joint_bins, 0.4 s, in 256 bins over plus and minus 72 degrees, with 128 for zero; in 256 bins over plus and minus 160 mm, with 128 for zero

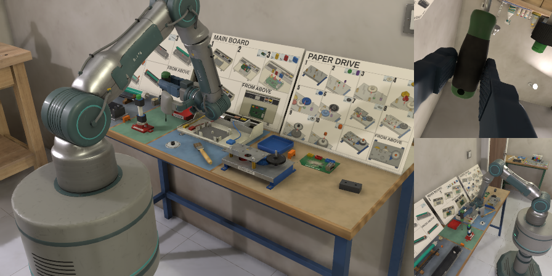R joints 22 56 106 93 95 -163, 601 35 163, 39 92 9, -92 39 -1, 33. Torso joints 219. Base. Camera -819 -651 741, 83 31 -46, 32 -94 -6

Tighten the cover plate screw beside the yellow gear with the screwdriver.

127 114 133 119 103 138 51 128 128 128 128
